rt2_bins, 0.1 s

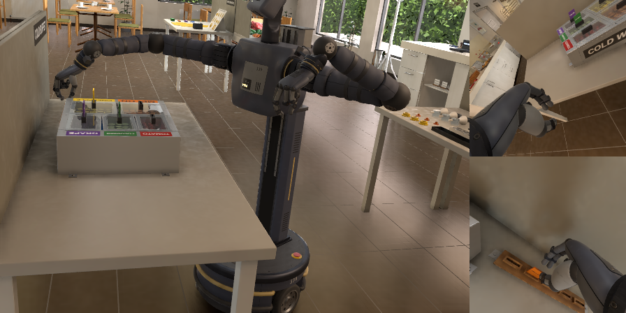R 625 -560 75, 0 0 -100, 87 -50 0, 15, tips 15 32 124, 23 62 125, 7 62 126, -10 40 66, -21 39 60. L 370 371 220, 0 -1 -100, -96 26 0, 24, tips 15 -27 124, 23 -67 126, 7 -66 126, -10 -40 66, -21 -39 59. Base. Camera 1509 1255 576, -68 -65 -34, -71 70 9

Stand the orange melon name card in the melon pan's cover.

0 128 128 127 128 128 128 215 128 128 128 128 128 128 128 128 128 128 128 128 128 128 128 128 128 128 128 128 128 191 128 128 128 128 128 128 128 128 128 128 128 128 128 128 128 128 128 128
